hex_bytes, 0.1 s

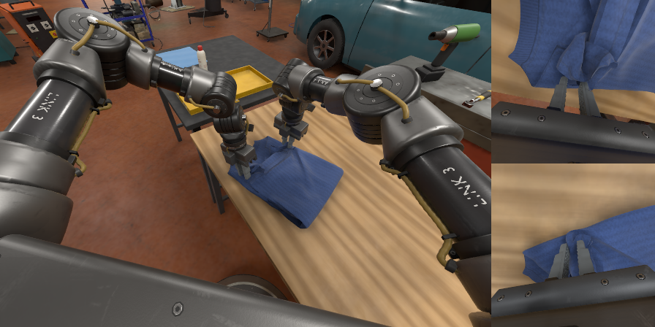R 164 519 514, 8 99 8, 73 0 -68, 15. L -5 519 369, 19 97 -18, 71 -26 -66, 20. Base. Head 12 52. Camera 560, 0 78 62, 100 0 0

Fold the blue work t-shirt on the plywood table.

8007EC801800800800CF17FC7EF7F6800800800C89800800800800800
